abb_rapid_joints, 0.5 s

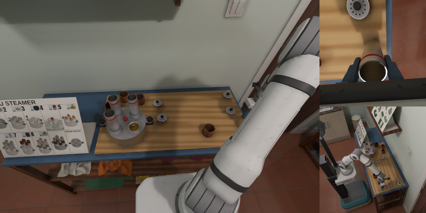R joints 46 35 106 -1 39 -43, 424 -373 112, -1 0 -100, -4 -100 0, 47. Torso joints 506. Base. Camera 0 142 753, 64 -6 -77, -10 -100 0
MoveAbsJ [45.6,35.2,106.3,-0.6,38.7,-42.8], vmax, fine, tool0;
g_MoveTo 47.2;
Set_torso [505.5];
Set_base [0.0,0.0,0.0];

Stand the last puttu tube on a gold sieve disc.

MoveAbsJ [45.5,30.8,105.5,-0.5,43.8,-42.7], vmax, fine, tool0;
g_MoveTo 34.2;
Set_base [-0.1,0.0,0.0];
